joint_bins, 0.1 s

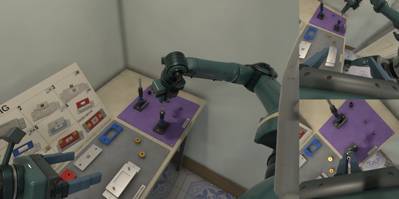R joints 54 67 -46 116 -116 99 -110, 449 -366 181, 26 -17 -95, -53 -85 1, 8. L joints 62 29 -44 92 -68 88 -29, 445 31 282, -27 -79 -55, -94 11 31, 110. Torso joints 399. Base. Camera 196 122 693, 40 -61 -69, -84 -54 0

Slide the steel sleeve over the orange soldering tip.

125 129 127 128 126 125 128 1 128 128 128 128 128 128 128 255 128 128 128 128
